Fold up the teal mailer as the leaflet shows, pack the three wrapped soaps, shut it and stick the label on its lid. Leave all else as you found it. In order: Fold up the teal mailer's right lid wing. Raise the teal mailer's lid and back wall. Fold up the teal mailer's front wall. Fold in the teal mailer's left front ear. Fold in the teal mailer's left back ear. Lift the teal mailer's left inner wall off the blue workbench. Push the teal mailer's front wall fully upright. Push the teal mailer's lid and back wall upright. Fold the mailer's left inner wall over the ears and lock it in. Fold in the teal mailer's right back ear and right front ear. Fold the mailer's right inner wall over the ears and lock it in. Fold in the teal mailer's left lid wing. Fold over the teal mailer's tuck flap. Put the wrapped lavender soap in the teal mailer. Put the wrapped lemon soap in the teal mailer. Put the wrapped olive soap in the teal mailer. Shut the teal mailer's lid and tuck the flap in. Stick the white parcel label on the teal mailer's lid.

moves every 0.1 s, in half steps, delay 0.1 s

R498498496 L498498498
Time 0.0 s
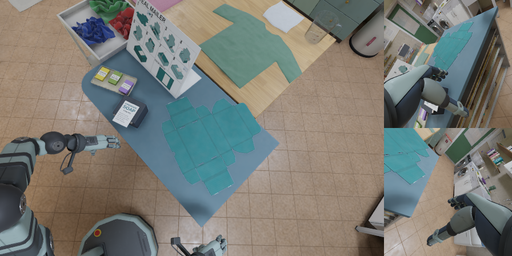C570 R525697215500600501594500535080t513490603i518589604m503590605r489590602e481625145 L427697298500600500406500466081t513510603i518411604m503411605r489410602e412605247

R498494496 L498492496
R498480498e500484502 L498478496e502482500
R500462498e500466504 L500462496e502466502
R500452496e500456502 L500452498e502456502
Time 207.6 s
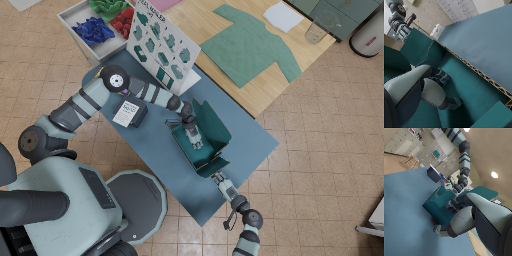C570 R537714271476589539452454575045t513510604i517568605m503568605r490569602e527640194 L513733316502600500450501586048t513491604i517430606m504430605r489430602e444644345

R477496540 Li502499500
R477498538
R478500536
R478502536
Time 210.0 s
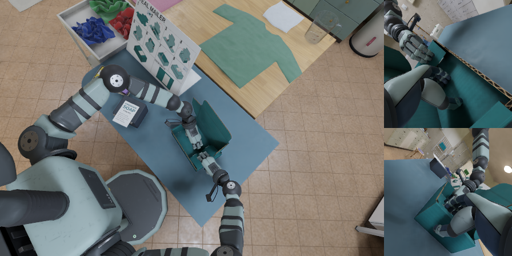C570 R525723290483594530449466579045t513510604i517568605m504568606r490568602e528638213 L513733316501600500450501586049t513491604i518430605m503430605r489430602e444644345

R504522502496502476500t500505500i500495500r500495500 Li499503500
R504526500496502470500t500505500i501500500 Lm500498502
R506526498494502470500t500505500i500501500r500495500
R506524500496502474500t500504500r500495500
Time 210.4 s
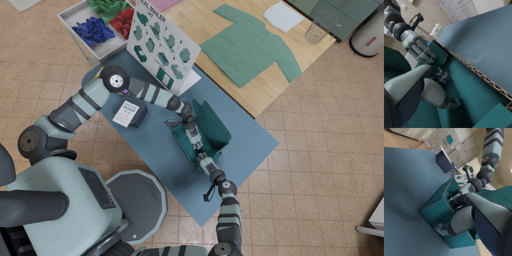C570 R526728290503596527445479581039t513516604i518568605m504567606r490563602e526634217 L513733316501600500450500586048t512491605i518430605m503431605r489430602e444644345

R506520500498502478500t500504500r499500500 Lm501498502
R506514498501502482500t500504500
R506510496503500486500t500504500r500501500 Lt500500499
R506508496505500488500t500504500
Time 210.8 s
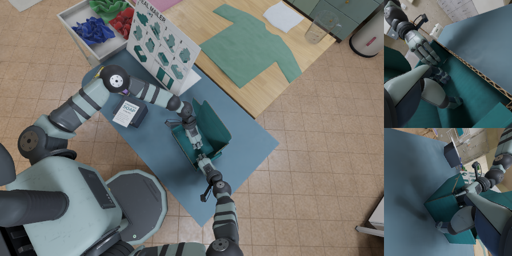C570 R527730289513595529443483580035t513520604i518568605m504567606r489564602e526632218 L513733316501600500450500586048t513491605i517430605m503430605r489430602e444644345

R506508498503502490500
R506506498502502494500t500503500
R506504498502500496500t499503500
R506504498t499503500
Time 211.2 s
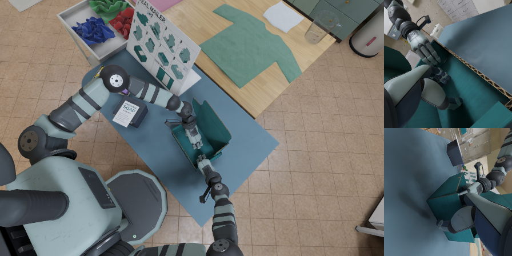C570 R528731289519593532442484580031t513524604i518568605m504567606r490564602e526633217 L513733316502600500450501586048t513491604i517430605m503430605r489430602e444645345

R504504498t500503500
R504504498t500503500 Li500503501
R504504498r499500500 Lt500500501m501498502
R504504498t500503500i500499500
R504504498t500503500i500499500 Li500503500
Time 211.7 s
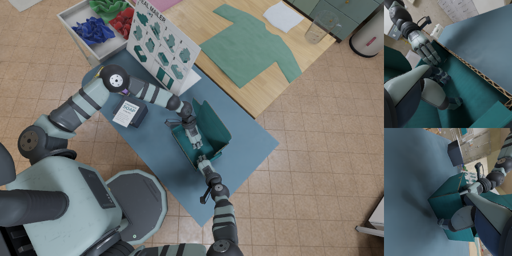C570 R528731288519593532442484580028t513527604i518569605m504568606r489565602e526633217 L513733316502600499450501586048t513491605i518430606m504430606r489430602e444645345

Rt500503500i500499500 Lm500498501
Rt500503500i500499500r500499500
Rt500503500i500499500r500499500 Lt500500499
Rt500503500i500499500
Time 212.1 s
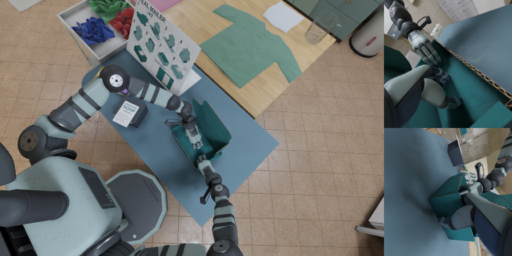C570 R528731288519593532442484580025t513531604i518570605m503568606r489566602e526633217 L513733316501600500450501586048t513491605i518430606m504430605r489430602e444644345

Rt500503500
Rt500503500 Li500503500
Rt500503500
Rt500501499
R504502500t500506497i500495500m500496499
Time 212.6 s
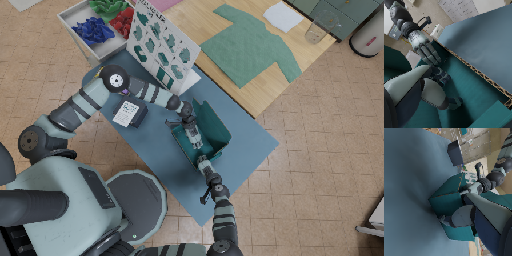C570 R529731288519593532442484580023t513533605i518570605m503568606r489566602e526633217 L513733316502600499450501586048t513491604i518430605m503430605r489430602e444645345

R504500500t501514493i500490499m500494498r500497500 Lt500500501
R502498500t502520491i500486499m500491498r501496499
R502496500498502498500
Rt502518492r500496499 Li500504500
R502496500i499487498
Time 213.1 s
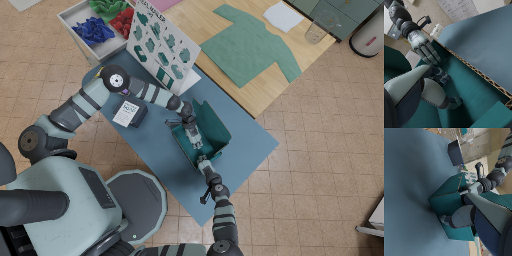C570 R529731288519593531442485580020t513536603i518568605m503567605r490566602e526632217 L513733316501600500450501586048t513491605i518430605m504430605r489430602e444644345

hold
hold
hold
R502494500t503526485i500482496m500490497r500495500 Lt499501500
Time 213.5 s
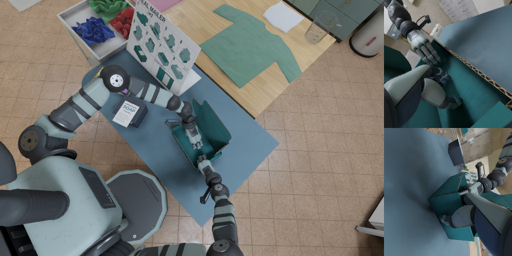C570 R529731288519593531442486580019t513535604i517568605m503567605r489565602e526632217 L513733316501600500450501586048t513491605i518430605m504430605r489430602e444644345

Rt504529483i500480496m500489497 Li499504500
R504492500m500489497r500494499
Rm500490498r500494499 Lt499501499
R500490502t503528483i499483496m500491498r500494499
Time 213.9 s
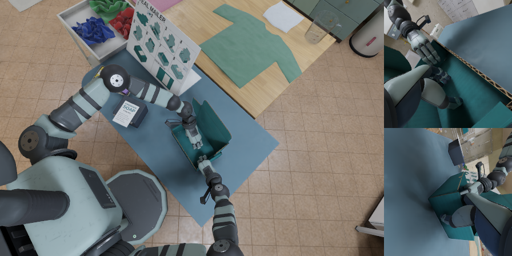C570 R529731288520593530442486580011t514539603i518563605m503563604r489562602e526632217 L513733316501600500450501586048t513491605i518431605m503431605r489430602e444644345

Rm500492498r500495499
R498488504t503527483m500493498r500495499 Lm500497501
R496488504t503527483i499489497r500496499 Lt500499500
Rt503528483m500495499
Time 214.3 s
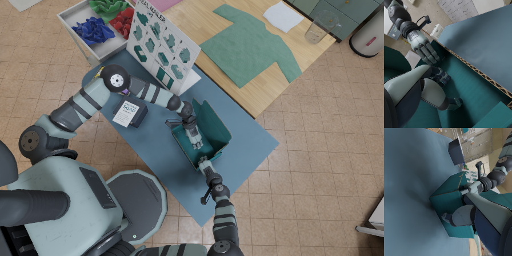C570 R529731288520593530443486581004t514541603i517557604m503558604r489558601e525631217 L513733316501600499450501587048t512492604i517431605m503431605r489430602e444644345

Ri500489497r500496500 Li500502500
Rt503526485i500490498
R496492504t501519490i500494499m500498500r500497500 Lt501500501m500496502
R496496504t500515493i500497500m500499500
R496498504t500512495i500499500m500501500 Lt501500501
R498502502t499510496i500501500 Li500502501m500496502
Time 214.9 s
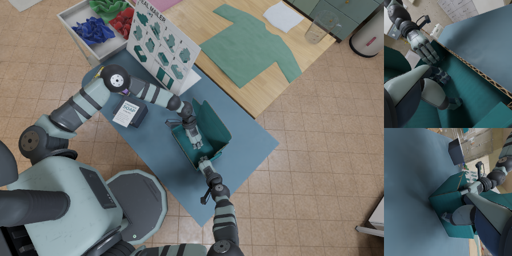C570 R529731288520593530442486581006t514539604i518558605m503558605r489558602e525632217 L513733316501600500450500586047t512491605i518431605m503431605r489430602e444644345

R498506502t499508496i500502500m500502500r500498500 Lm500495502
R498510502t499507497m500501500 Lt501500500
R498516502t499506497
R498520500t499506498i500501500 Li500502500
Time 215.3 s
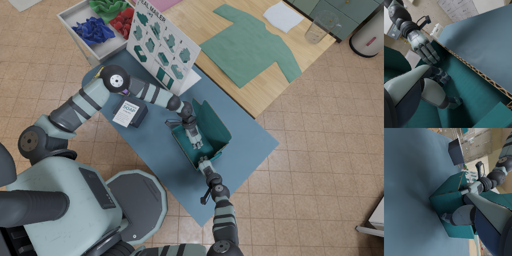C570 R529731288520593531442485580008t513539604i518559605m503560605r489558602e526633217 L513733316501600500450501586047t512490605i518431606m503431605r489430602e444644345

R498526500t500505498
R500532500r501499500
R500538500t501506498
R500542498 Lm500495501
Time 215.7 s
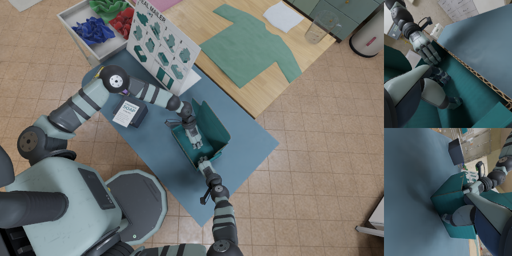C570 R529732288520593532443484580009t512538604i518561605m503560605r489557602e526635218 L513733316502600500449501586048t512491605i517431605m503431605r489430602e444645345

Li500502500
hold
Lt502501499i501502500
R502536496
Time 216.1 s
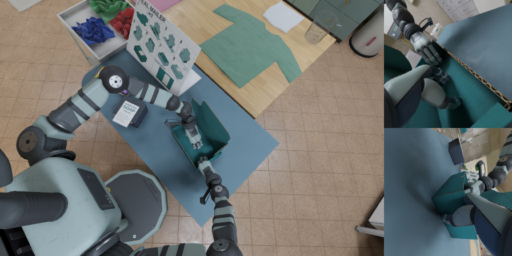C570 R529733288519593532443484581010t511538604i518561605m503560605r490557602e527635218 L513733316502600500449500586048t512490605i517430605m503430605r489430602e444645345

R502536496494498500500t503510497i500498500m500499500
R502530496486490505500t504520491i499492498m500496499r500499500 Lt500500501m501496502
R504524496479480509500t506531482i499485496m500492498r500497499 Lt499500501
R504518498473476512500t508532480i499485496 Li501503501
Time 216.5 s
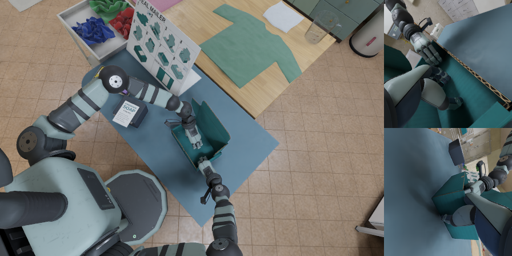C570 R529733288516595528440487579006t509539603i517557604m503557604r490557602e526634221 L513733316502600500449501586049t514491604i517430605m503430605r489430602e444645345

R506512498473476514500r500499500
R504506498473476516500 Lt498500500
R502502498475476518500t507529481i500485495m501495498
R500504496479482515500
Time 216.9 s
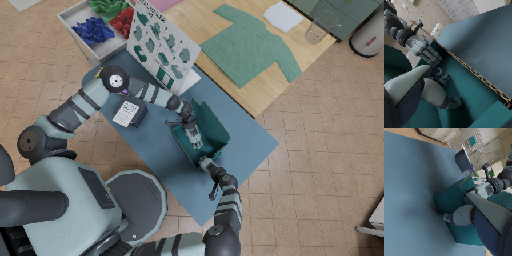C570 R530733288505599512428495569004t511541603i517559605m503557604r490556602e524634228 L513733316501600500449501586049t514491605i518430606m504430605r489430602e444645345

R498508494485488511500t505528482i501483494r500501500 L490522503t497500499
R496512494490492507500 L488512503
R496514494 L490496503m500497501
R493514492t504526483i500481494 L492470501t501500500i500504500
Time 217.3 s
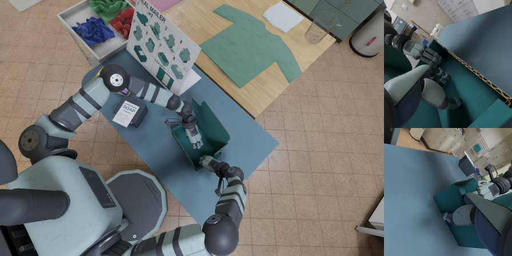C570 R530733288499600504423497564003t512542602i517560605m504557603r490556602e524636231 L513733317500600500449500586049t511491604i518432606m503427606r489430602e444643345

Rr500499500 L494444500502498502500i500500499
L494434502498490498500i500498499m500502499
L494438506496480496500m500503499
L495442508491472493500
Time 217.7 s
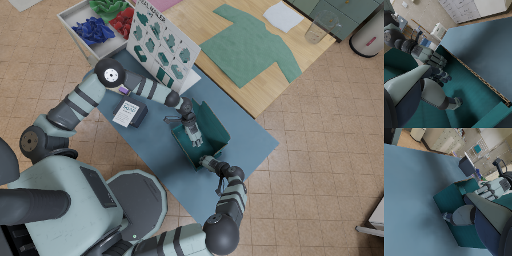C570 R530733288499600504423496564003t512542602i517560605m504557603r490556602e524636231 L512723317500600500445500584049t513491604i518432605m504428606r489430602e439635347

Rt503526484r500501500 L495444510491468493500
L493446513489468493500
L495450510491470493500e458490525
L496470506494480494500
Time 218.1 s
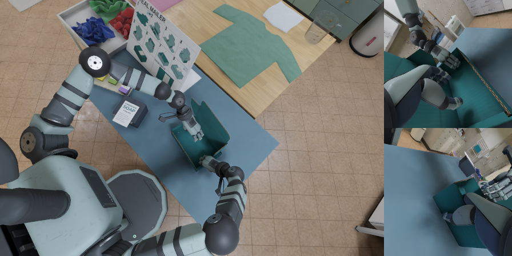C570 R530733288499600504423496564004t511542602i517560605m504557603r490556602e524636231 L511711319506600494428508569048t513491604i518431605m504430605r489430602e428630353

Rt503526484r500499500
R495514492
L500500498
hold
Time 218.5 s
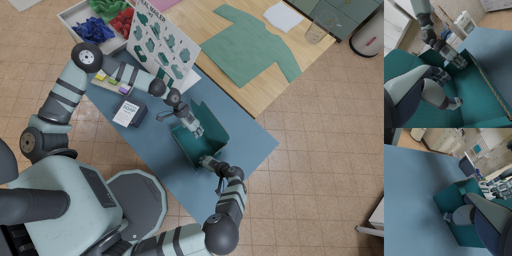C570 R530733288499600504423496564003t511542602i517560605m504557603r490556602e524636231 L511708320508599493424511564048t513491604i518431605m504430605r489430602e427630353

Rt502526484r500502500
Lt500501501i500499501
Lt500505501i500494501m500497500r500505499
Rr500497499 Lt500512501i501489501m500491501r501523490
Lt500516499i501484499m501485500r501533474
Lt500515498i501488499m501484500r502530462
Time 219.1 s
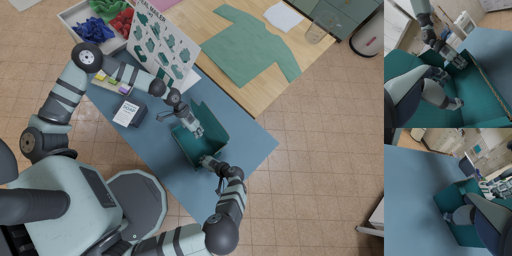C570 R530733288499600504423496564004t511542603i517560605m504557603r490556601e524636231 L511708320508599493424511564063t512499605i519422606m504424606r490444597e427630353

Li501491498m501489499r501515464
Rt501526484r500501500
Lr500499492
Lr500500497
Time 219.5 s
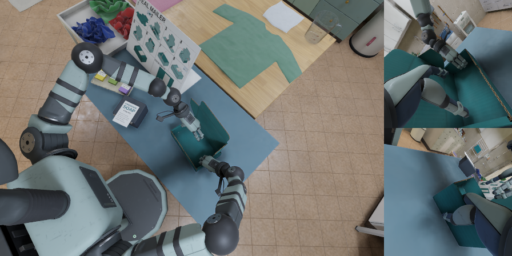C570 R530733288499600504423496564004t511542603i517560605m504557603r490555601e524636231 L511708320508599493424511564081t512510603i520411604m505411605r491467557e427630353

R495516492t501525484r500499500 L487498519500490500500t500497501i500503501m500503500r500500499
R495518492 L470494552500476498500t500493501i500507501m500507500
R495522492 L457490579498466496500t500490501i500510501m500510500
R496524494 L452490588498462494500t500489500i500511500m500511500
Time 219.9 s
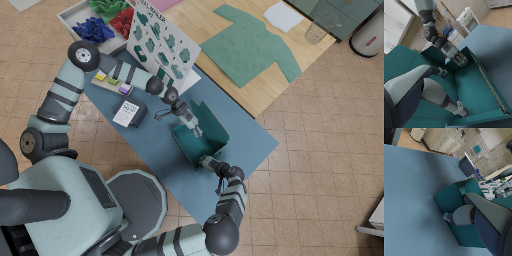C570 R530733288498600504423496564004t511542602i517560605m504557603r490555601e524636231 L507707327510599494417512555078t512506604i520416606m505415605r491466556e418629357

R495526492t507528482i500483496r500501500 L454492587498460494500t500489500i500510500m500511500
R495528492 L458492585498460496500t500489500i500510500m500511500
R495530492 L467492578498462496500t500489500i500511500m500511500
R495532492i500483495r500499500 L479490572500462494500t500494500i500509500m500507500
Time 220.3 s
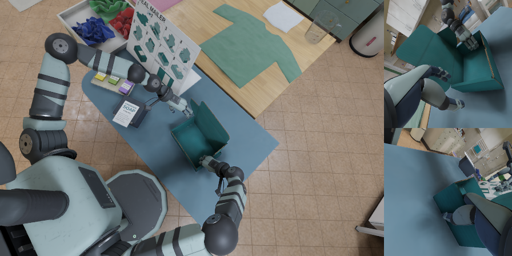C570 R530733288499600505423496563003t512543603i517560605m504557603r490556601e524637231 L498705345515599495406516529052t512493604i520429606m505429605r491466556e403630362

R495534492 L496492560500462494500t500496500i500504500m500505500e472510508
L513492549500462494500t500497500i500503500m501504500e492510505
L529494538499462492500t500496500
Rr500501500 L540494529501464492500i500503500r500500499
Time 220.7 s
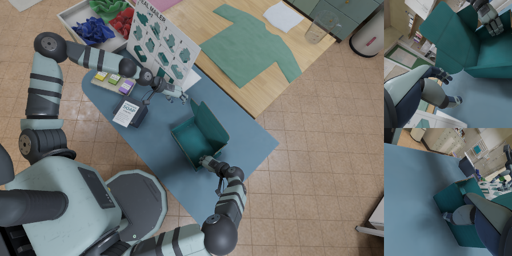C570 R530734288498600505423495563003t512542603i517560604m504557603r490555601e524637231 L498703358522598500402522498038t513486604i520436606m506436605r491466556e400632363

L545494509501468492500t501486498i500508499m500507498r500500498
L543496483502474494500t500499500i500501500m500501500r501500500
L525500462500484498500i500498500m500499500
Rr500498500 L501498456500492498500r500500501
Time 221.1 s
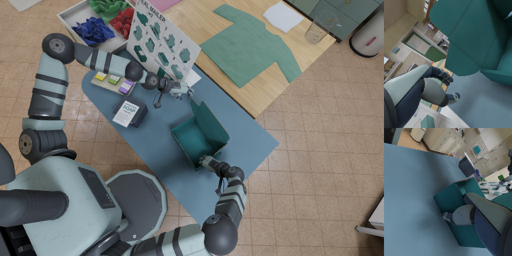C570 R530734288498600505423495563003t512543603i517560604m504557603r490556601e524637231 L506702356525597505405526480030t513481604i520439605m506439605r492466555e408630361

L477500453
L463502452502498496500
Rr500502501 L468502448501500492500
L482502441503502488500i501500500
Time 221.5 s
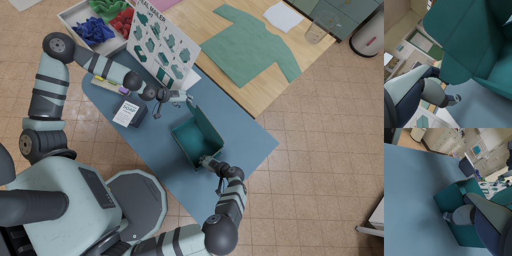C570 R530734288498600505423495563003t512542603i517560604m504557603r490554602e524637231 L501702348528596507407529478035t512484604i519436605m506437605r492466556e406628361

Rr500503500 L502504438503502486500
L518506437505502482500e534518500
L534506444504502478500e544528499
Rr500496499 L545506455504500478500e550532497
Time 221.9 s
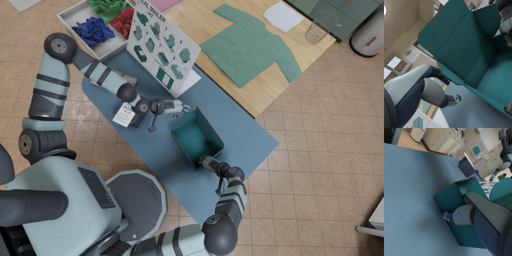C570 R530734288498600505423495563003t512542603i517560604m504557603r490557602e524637231 L502703336539592509411540479035t512484604i519437605m506437605r492466556e411631361

L552508470504500478500e552534494
L557508484505502480500e546536495
Rr500501500 L554506498505502484500i501498500
L547506507503500490500
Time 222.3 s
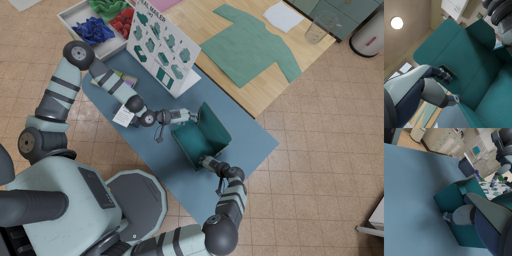C570 R530734288498600505423495563003t512543603i517560604m504557603r490554601e524637231 L513704330553584512418554481034t512484604i520437605m505438605r492466556e421638359

L535504510502500494500m500498501
Li500501500m500497501
Rr500498500 Lm500496501
Li499501500m500496501
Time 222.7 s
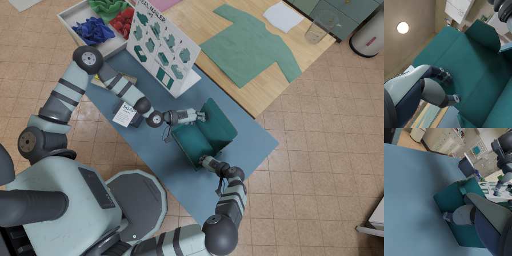C570 R530734288498600505423495563003t512543603i517560604m504557603r490555601e524637231 L519704332556582513420558481034t512484604i520437605m505439605r492466556e423639359

L486500499498500504500m500496501
Rr500502501 L459498491499500508500
L439496492497500514500m500497500
L432494503495500518500
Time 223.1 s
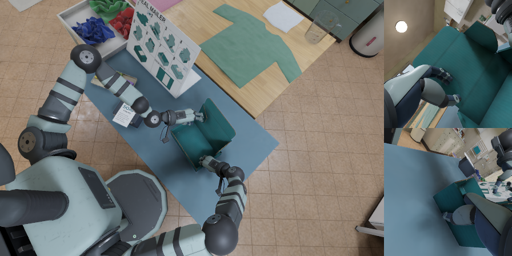C570 R530734288498600505423495563003t512543603i517560604m504557603r490555602e524637231 L513704330553584512418554481035t512484604i520437605m505436606r492466556e419636360

L434492509495500518500
L439488510497498516500m500501500
L460470501497496512500m500502500
L493440486497492510500
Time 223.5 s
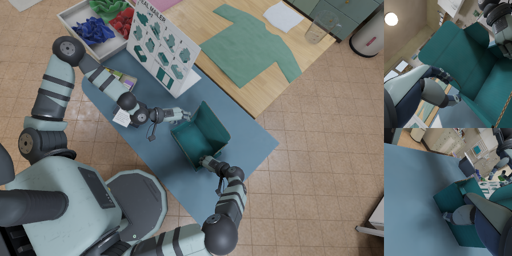C570 R530734288498600505423496563003t512543603i517560604m504557603r490556602e524637231 L499700331542590509412543478035t512484604i520437605m505435606r492466556e409629360

L518414475499488508500e534410438
L532402468500486506500
L540400469498484506500
L546404475497484508500
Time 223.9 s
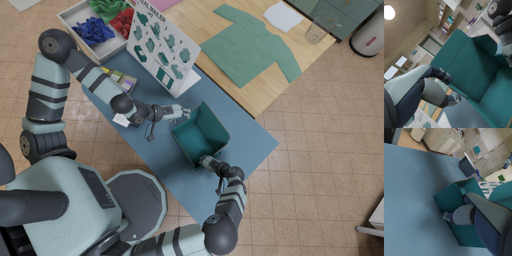C570 R530734288498600505423495563003t512543602i517560604m504557603r490556602e524637231 L503684326537592512412539472035t512484604i520437605m505436606r492466556e416610346

L559416486495484512500
L576432497493484517500
L591456510491484521500
L600484523490484523500
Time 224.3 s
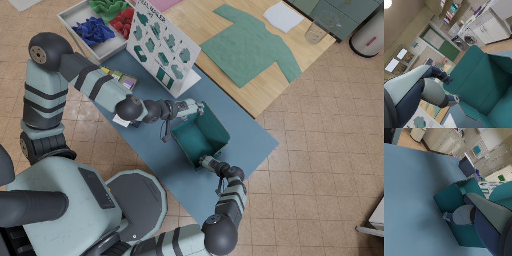C570 R530734288498600505423495563003t512543602i517560604m504557603r490556602e524637231 L516667323526596512413529460035t512484604i520437605m505436606r492466556e426604332

L582500524491488519500
L541502515495494508500
L509500507
hold
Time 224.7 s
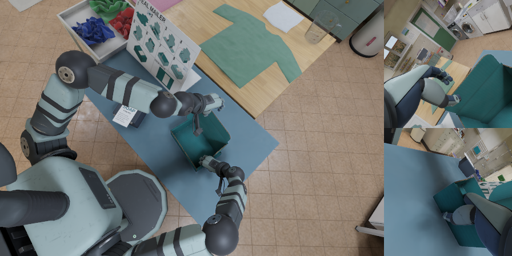C570 R530734288498600505423495563003t512543602i517560604m504557603r490556602e524637231 L530667327515599508413517453035t512484604i520437605m505436606r492466556e435607327

hold
hold
hold
L504502504
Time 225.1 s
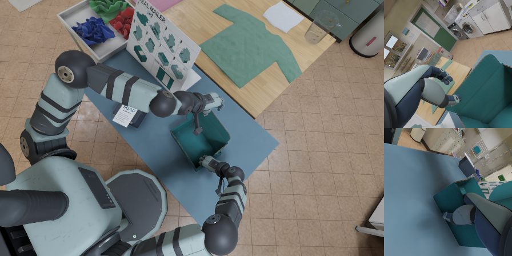C570 R530734288498600505423495563003t512543602i517560604m504557603r490556602e524637231 L529667327515599508414517453035t512484604i520437605m505436606r492466556e435607327

hold
hold
hold
L514508503498500506500
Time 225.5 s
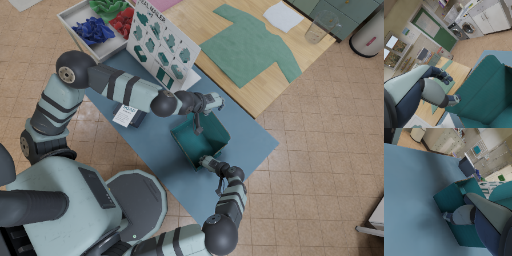C570 R530734288498600505423495563003t512543602i517560604m504557603r490556602e524637231 L530667327515598508414517453035t512484604i520437605m505436606r492466556e436607327

L526518504495500508500
L524530504495500508500
L512534505496500506500
L506534506498500504500
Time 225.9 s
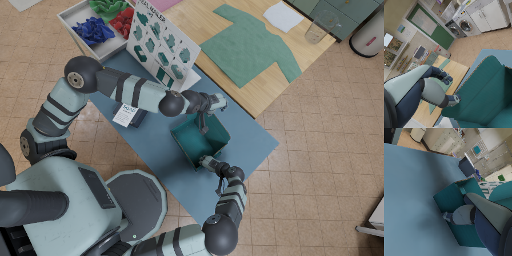C570 R530734288498600505423495563003t512543602i517560604m504557603r490556602e524637231 L534671327510599505413511452035t512484604i520437605m505436606r492466556e441611325

L505532508498500504500
L504530506
L502528502
L500528500e507518512
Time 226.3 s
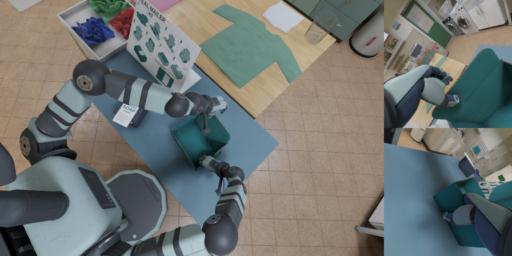C570 R530734288498600505423495563003t512543602i517560604m504557603r490556602e524637231 L534677328508600504413509452035t512484604i520437605m505436606r492466556e443614326

L498526502
L498518502
hold
hold
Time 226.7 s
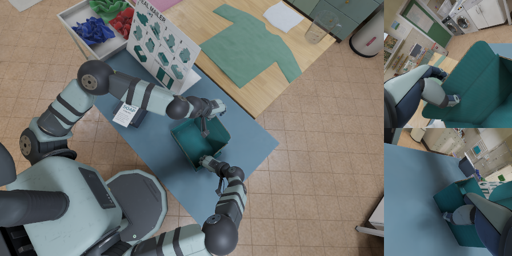C570 R530734288498600505423495563003t512543602i517560604m504557603r490556602e524637231 L534682328508600504413509452035t512485604i520437605m505436606r492466556e444616327

hold
L496500500502500496500i500503500m500504500
L494500498503500492500i500505500m500506500
L492500497505500492500
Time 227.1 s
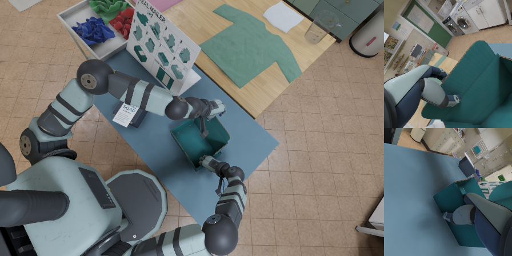C570 R530734288498600505423495563003t512543602i517560604m504557603r490556602e524637231 L533682328511599506413512452033t512485604i520440605m505440606r492466556e443615328

L490502495505500492500i500505500m500506500
L490502497503500490500i500505500m500506500
L490502497503500490500i500505500m500506500
L492502497505500490500i500505500m500506500
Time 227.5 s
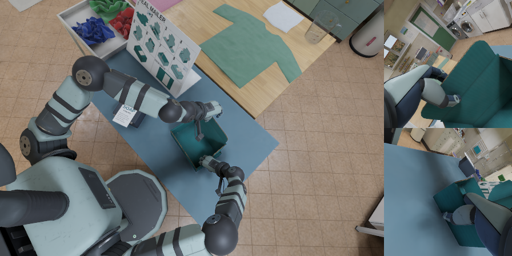C570 R530734288498600505423496563003t512543602i517560604m504557603r490556602e524637231 L531682327517598509414519453026t512485604i520446605m505447606r491466555e440614330

L492502497505500490500i500505500m500506500
L494502498505500490500i500505500m500506500
L494504498507500489500i500505500m500506500
L494506500507498487500i500505500m500506499
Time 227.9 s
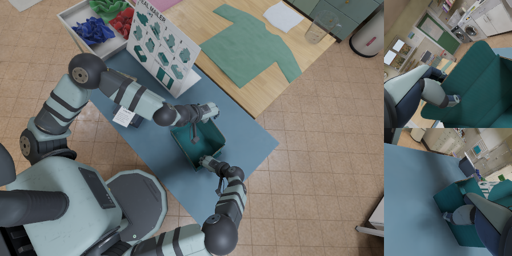C570 R530734288498600505423496563003t512543602i517560604m504557603r490556602e524637231 L530681326525596513416528454020t512485605i520452606m505454606r491466555e439613330

L496506500507500485500i500506500
L496506500509500483500t500497500m500501500
L498508500509500481500t501488498i499503498m500503498r500501500
L498510502511500481500t502476494i498507495m499508495r500500498
